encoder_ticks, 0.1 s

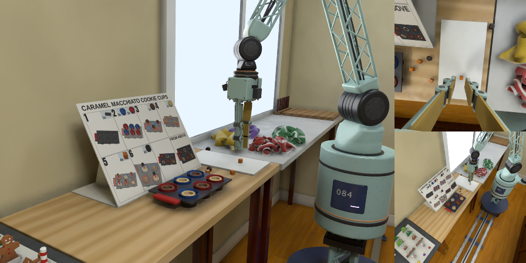R joints 47 18 135 3 26 45, 379 -361 89, 3 0 -100, -100 7 -3, 29. Torso joints 13. Base. Camera 1518 131 397, -84 -50 -21, -52 85 2
2579,2252,3584,2077,2345,2558,29,13,0,0,2048

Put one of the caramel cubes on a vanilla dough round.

2577,2260,3585,2055,2344,2582,29,13,0,0,2048
